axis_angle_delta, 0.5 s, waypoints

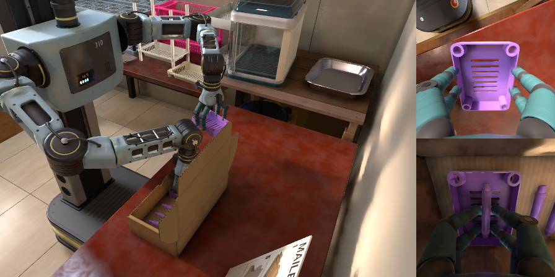R 502 -44 633, 0 0 -100, 0 -100 0, 14, tips 18 -14 131, 19 16 131, -19 15 131, -19 -15 131. L 436 216 727, 1 -1 -100, 35 94 0, 83, tips 19 49 131, 19 -50 132, -19 -50 131, -19 49 132. Base. Camera 868 -600 1352, -38 70 -61, 87 49 2

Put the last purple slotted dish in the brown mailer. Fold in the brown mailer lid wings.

right position: -0.3 0.0 5.5; rotation: 0.53 -0.85 -0.01 0.1; gripper: 2.6; thumb: 0.0 -0.8 0.0; index: 0.0 0.4 0.0; middle: 0.0 0.6 0.0; ring: 0.0 -0.6 0.0
left position: 0.3 -0.5 1.0; rotation: 0.00 0.01 1.00 20.1; gripper: 6.8; thumb: 0.0 -3.6 -0.5; index: 0.0 5.6 -1.3; middle: 0.0 5.6 -1.4; ring: 0.0 -5.5 -1.3
base: 0.0 0.0 0.0
